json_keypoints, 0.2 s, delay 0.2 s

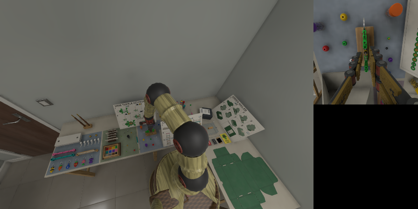R 500 73 95, 0 -1 -100, 99 -13 0, 16. Base. Camera 50 168 1111, 58 -21 -79, -33 -94 0
{"arm": {"points": [500.5, 74.4, 215.2, 482.1, 75.6, 95.3, 517.8, 71.0, 95.2]}, "base": [0.0, 0.0, 0.000]}

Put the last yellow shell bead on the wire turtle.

{"arm": {"points": [507.1, 61.9, 242.7, 489.0, 60.9, 122.8, 525.0, 61.9, 122.7]}, "base": [0.2, 0.1, 0.000]}
